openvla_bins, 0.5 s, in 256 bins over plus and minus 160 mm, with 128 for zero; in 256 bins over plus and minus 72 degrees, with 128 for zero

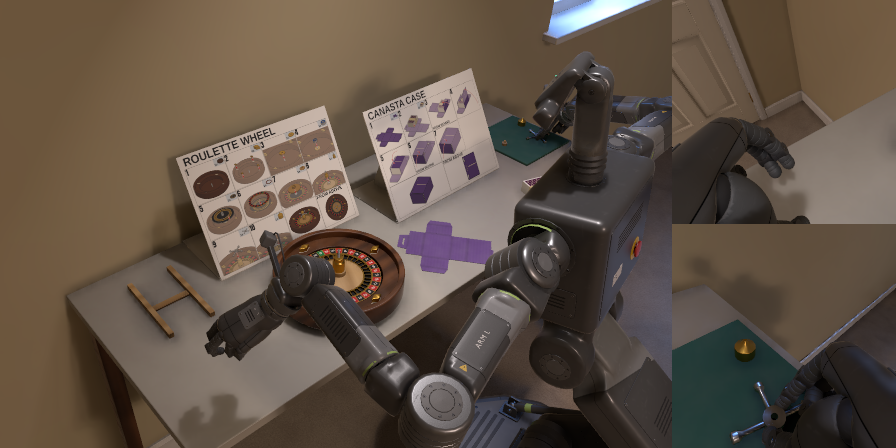R 639 -282 2080, -43 60 67, 39 -55 74, 8, tips 16 29 124, 15 60 125, 7 44 71, -10 40 63, -21 39 57. L -186 209 1209, -22 53 82, 85 -31 43, 44, tips 15 -17 124, 24 -76 125, 6 -76 125, -10 -40 66, -21 -38 59. Base. Camera 1824, 1 -80 -60

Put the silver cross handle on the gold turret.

102 115 83 128 123 123 0 128 124 130 127 132 130 128 128 124 128 128 125 128 128 126 128 128 128 128 128 128 116 128 128 128 128 128 128 128 128 128 128 128 128 128 128 128 128 128 128
